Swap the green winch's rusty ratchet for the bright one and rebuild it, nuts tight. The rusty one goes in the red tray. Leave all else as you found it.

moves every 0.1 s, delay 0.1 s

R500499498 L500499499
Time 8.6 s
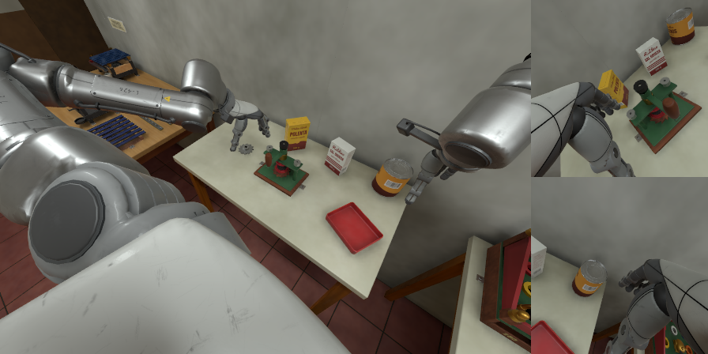C550 R586586323500600500577500564104t509490633i525612635m507613635r489613631e624526241 L487598374500600500423500436104t509510633i525388635m507387635r489387631e384531331 E550550

B499503501
B496511504
B492521509
L496500500 B487532513
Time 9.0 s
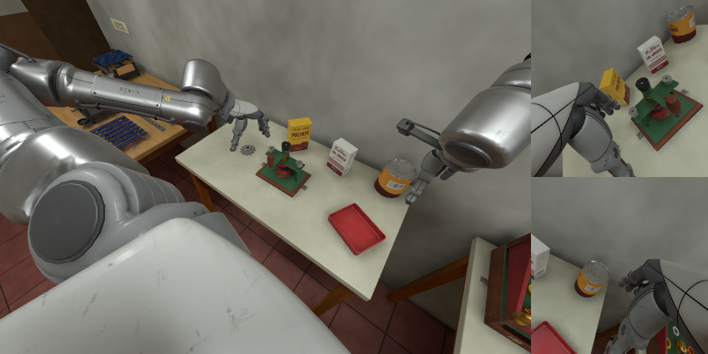C550 R585586323499600500577501564104t509490633i525612635m507613635r489613631e623526242 L486598374500600500423499436104t509510633i525388635m507387635r489387631e382531332 E550550

B484541517
B481548520
B478554522
B476558524
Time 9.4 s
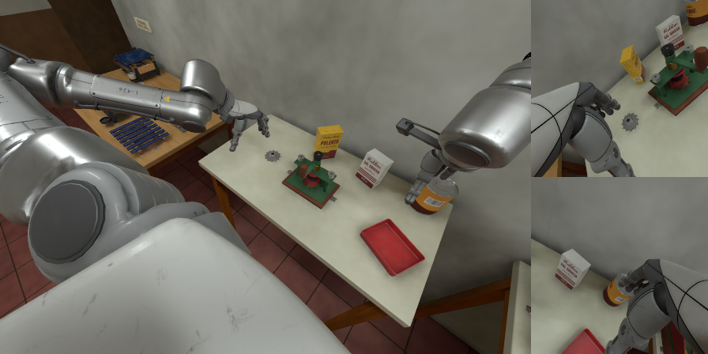C550 R586586323500600500577500564104t509490633i525612635m507613635r489613631e624526241 L486598374500600499423500436104t509510633i525388635m507387635r489387631e383531331 E550550

R499499499 B476560525
B476560525
B476559524
B478554522
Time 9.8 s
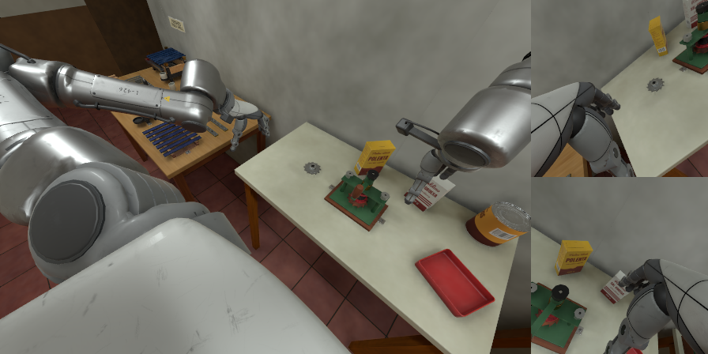C550 R586586323500600499577500564104t509490633i525612635m507613635r489613631e624526241 L487599374500600499423500436104t509510633i525388635m507387635r489387631e384531331 E550550

B481548520
B484541517
B487532514
B492522509
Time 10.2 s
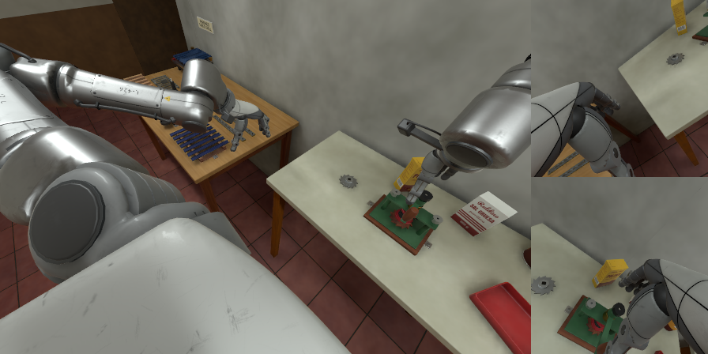C550 R586586322500600499577500564104t509490633i525612635m507613635r489613631e625526240 L487599374500600499423500436104t509510633i525388635m507387635r489387631e385530331 E550550

B496511505
hold
hold
hold
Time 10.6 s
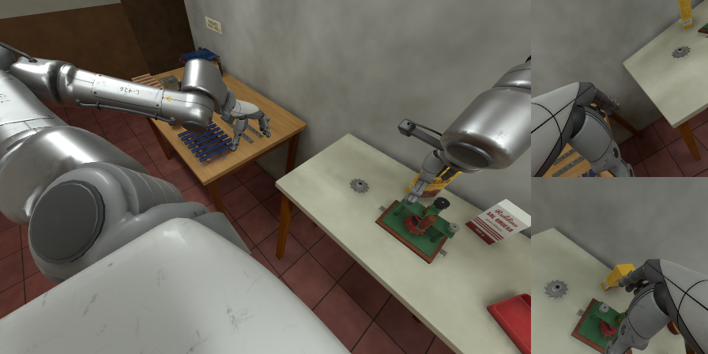C550 R586586322500600500577500564104t509490633i525612635m507613635r489613631e624526241 L487598374500600500423500436104t509510633i525388635m507387635r489387631e384530332 E550550

hold
hold
R499499499
hold
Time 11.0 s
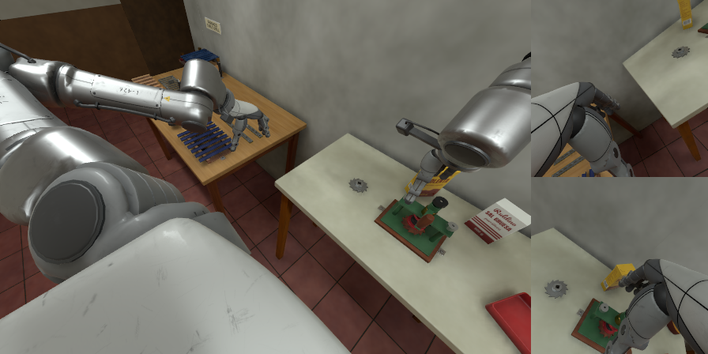C550 R586586323500600499577500564104t509490633i525612635m507613635r489613631e624526241 L487599374500600499423500436104t509510633i525388635m507387635r489387631e384531331 E550550

hold
hold
hold
E491499
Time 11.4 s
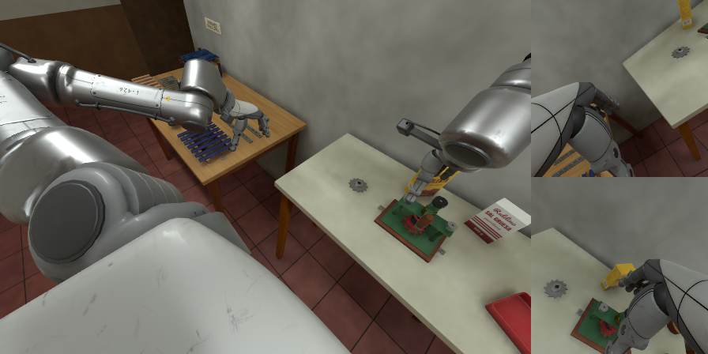C550 R586586323500600500577500564104t509490633i525612635m507613635r489613631e624526241 L487598374500600499423500436104t509510633i525388635m507387635r489387631e384531331 E550550

E467497
E434495
E401492
E378490
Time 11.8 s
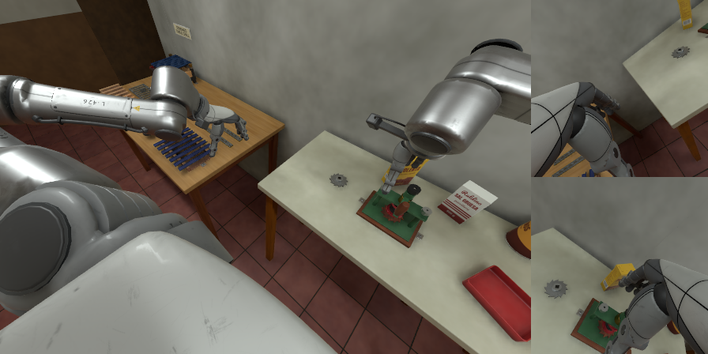C549 R563586340500600500561500580104t509490633i525612635m507613635r489613631e619527269 L455599367500600499439500420104t509510633i525388635m507387635r489387631e364531303 E537549

E370490
E377490
E399492
E433495
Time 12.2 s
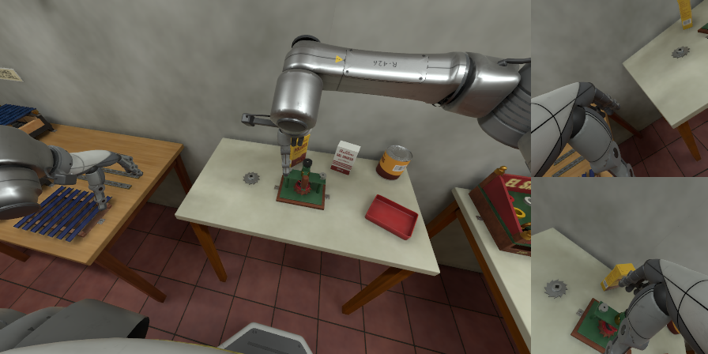C546 R499587357500600500512500599104t509490633i525612635m507613635r489613631e583527324 L391600326501600500488500401104t509510633i525388635m507387635r489387631e346532224 E507546

hold
hold
hold
hold
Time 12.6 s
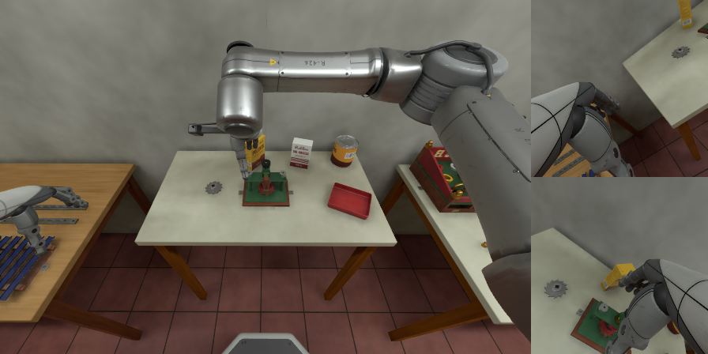C546 R483587355500600500500500600104t509490633i525612635m507613635r489613631e570528333 L381600312501600500500500400104t509510633i525388635m507387635r489387631e348532205 E500546

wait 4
Rr499486501
Rr499458493
Ri501500500r500435464
Rr501449445
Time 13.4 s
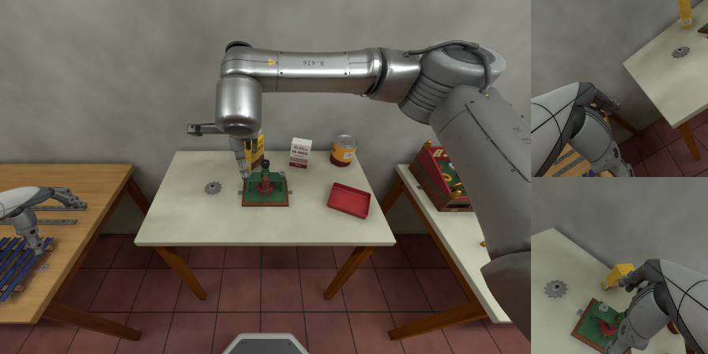C546 R483587355500600500500500600104t509490633i525612635m507613635r487568622e570528333 L381600312501600500500500400104t509510633i525388635m507387635r489387631e348532205 E500546

Rr502475454
hold
Rr501499493
Rr500500494
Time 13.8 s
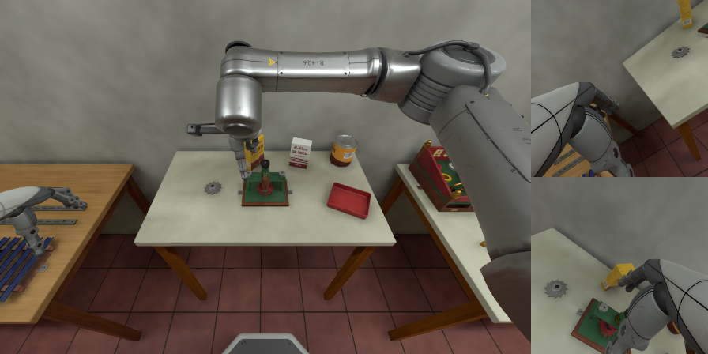C546 R483587355500600500500500600104t509490633i526612635m507613635r489543576e570528333 L381600312501600500500500400104t509510633i525388635m507387635r489387631e348532205 E500546

hold
Lr499514501
Lr499542493
Li501500500r500565465
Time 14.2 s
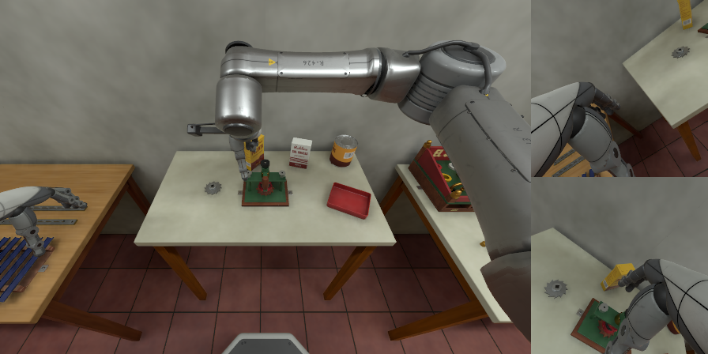C546 R483587355500600500500500600104t509490633i526612635m507613635r489543571e570528333 L381600312501600500500500400104t509510633i525388635m507387635r488405632e348532205 E500546

Lr501551445
Lr502526454
Lr501505477
Lr501501493
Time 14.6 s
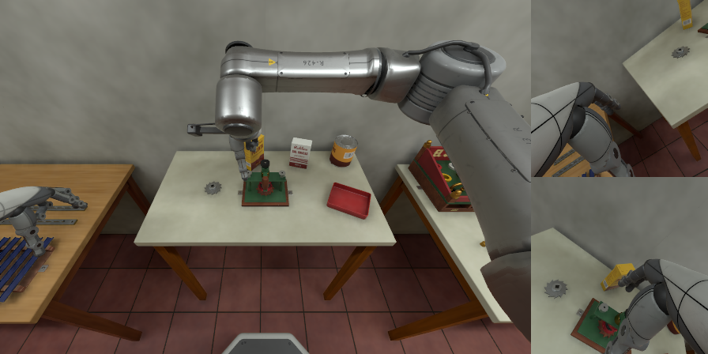C546 R483587355500600500500500600104t509490633i526612635m507613635r489543571e570528333 L381600312501600500500500400104t509510633i526388635m507387635r489457577e348532205 E500546

Lr500499495
R501500498500500501500 Lr500499496
R500502496498500503500
R497504491495501506500e504504500
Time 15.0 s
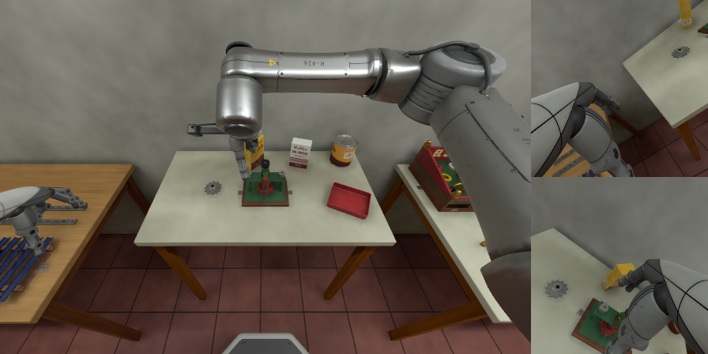C546 R483588355498600498500502600104t509490633i526612635m507613635r489543571e571529333 L381600312501600500500500400104t509510633i526388635m507387635r489456572e348532205 E500546

R495507486491502510500e508504499
R493508480488504515500e511510499
R491508475484505519500e518514498
R489506470480507522500e521514497
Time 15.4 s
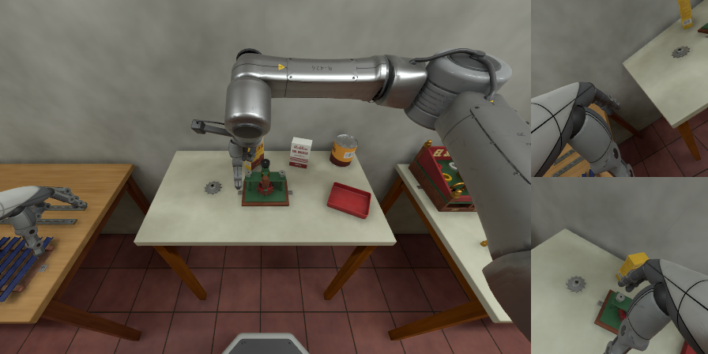C546 R479591346478596482503519598104t509490633i526612635m507613635r489543571e577531333 L381599312501600500500500400104t509510633i526388635m507387635r489456572e348532205 E500546

R487502466476510525500e524516496
R485494463471514529500e527520494
R485485463467517531500e529522492 Le499498501
R486474466462521532500e532523491
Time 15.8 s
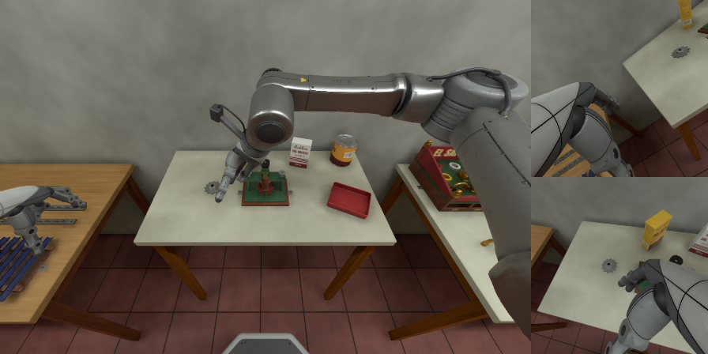C546 R470588330438565457505559581104t509490633i526612635m507613635r489543571e587538330 L380599312501600500500500400104t509510633i526388635m507387635r489456572e348532205 E500546

R489462473457525534500e535524487
R494452484452528535500e534523485
R500443498446531535500e537524482
R509439515441533534500e536525480
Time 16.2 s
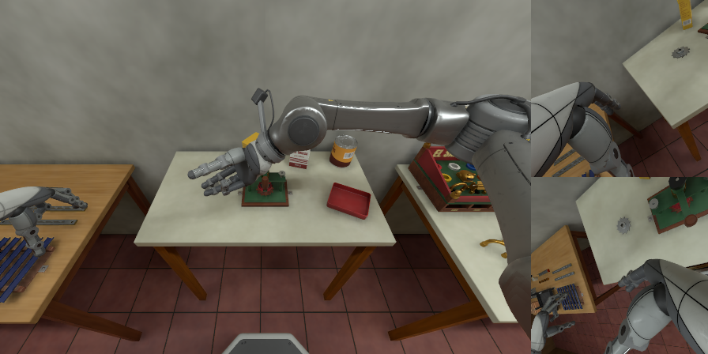C546 R465565324405496470488596524104t509490633i526612635m507613635r489543571e601546324 L380599312501600500500500400104t509510633i526388635m507387635r489456572e348532205 E500546

R520439533438535534500e535522478
R532449548435536534500e532522477
R543462558433536533500
R551479562434535532500
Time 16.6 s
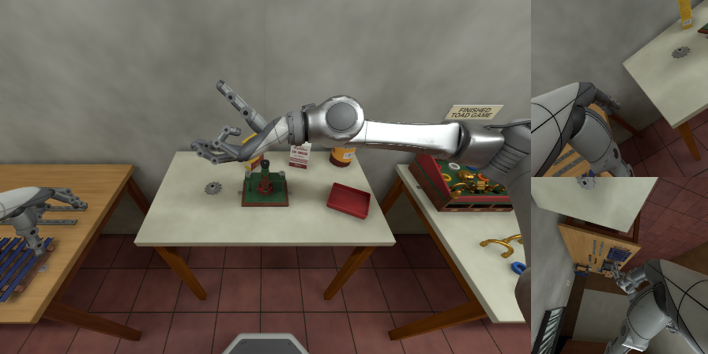C546 R478542346422459548439567458104t509490633i526612635m506613635r489543571e615552315 L380600312501600500500500400104t509510633i526388635m507387635r489456572e347532205 E500546

R554495559437534530500e522512480
R554508552440532528500e519511482
R552519542443530526500
R547526530446528524500
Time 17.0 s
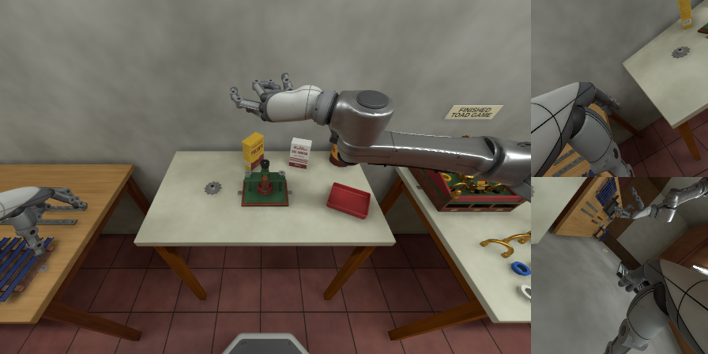C546 R502547371467507594406494467104t509490633i526612635m507613635r489543571e624554307 L380600312501600500500500400104t509510633i526388635m507387635r489456572e347532205 E500546

R542531517449526521500e510499490
R536533507453525518500e508500492
R532535498456524515500e507498493
R528534489460523513500
